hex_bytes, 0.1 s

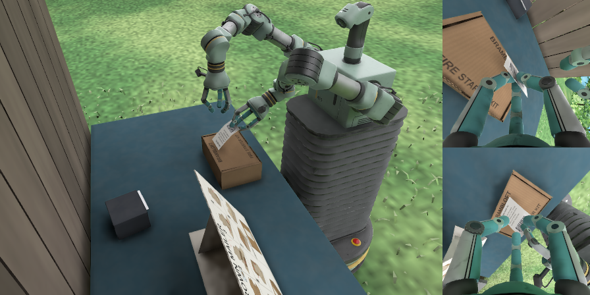R -32 604 1037, 0 100 0, 94 0 33, 29, tips 0 -22 147, 19 11 147, -20 12 147. L 27 680 1025, -81 52 -28, -49 -86 -17, 0, tips 0 8 146, 5 -3 146, -6 -3 146. Base. Camera 853, -2 61 79, 100 3 0

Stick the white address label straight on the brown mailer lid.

775805865800800800CB28008008008008008008008008007F179D83A800800800FED800800800800800800800800800800800800
